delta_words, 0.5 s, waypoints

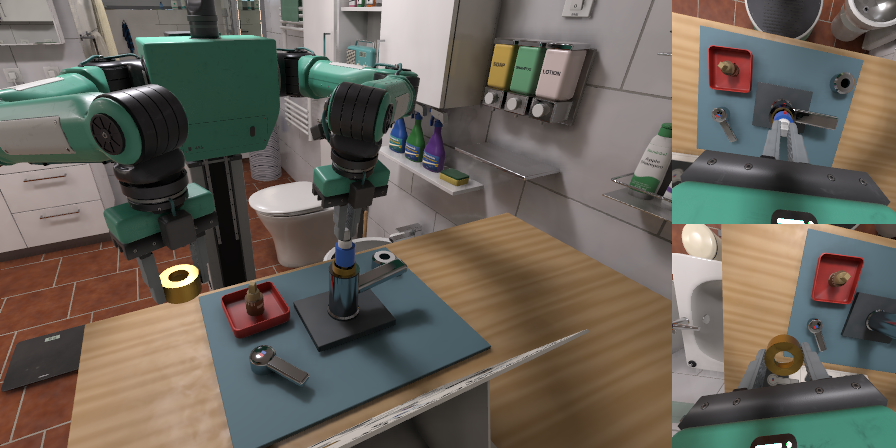R -203 312 392, 0 100 1, 70 0 71, 49. L 18 326 554, -7 99 15, 90 0 43, 11. Base. Camera 531, 0 49 87, 100 -1 0

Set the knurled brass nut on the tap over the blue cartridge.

R right 0 close 10 L left 1 down 29 tipaway 0 close 11 B500500500
